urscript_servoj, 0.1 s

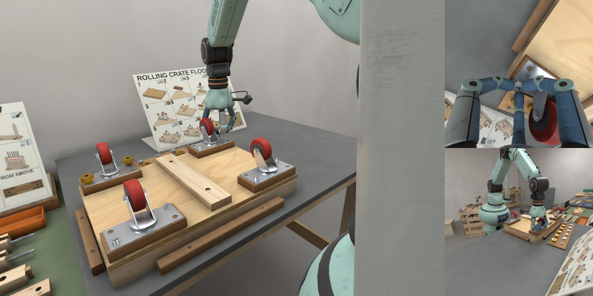R joints 14 40 86 2 47 -110, 537 -141 85, 0 0 -100, -7 100 0, 14, tips 0 -16 133, 13 7 132, -12 7 132. Torso joints 277. Base. Camera -81 286 352, 76 -53 -39, -59 -81 -5
servoj([0.2485, 0.7024, 1.4925, 0.0427, 0.8189, -1.9191])
rq_move(229)
set_thumb([0.000, -0.016, 0.133])
set_index([0.013, 0.007, 0.132])
set_middle([-0.012, 0.007, 0.132])
set_torso([0.277])
set_base([0.000, 0.000, 0.0000])

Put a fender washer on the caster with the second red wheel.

servoj([0.2484, 0.7056, 1.4930, 0.0428, 0.8150, -1.9192])
rq_move(255)
set_thumb([0.000, -0.014, 0.131])
set_index([0.009, 0.005, 0.130])
set_middle([-0.010, 0.005, 0.131])
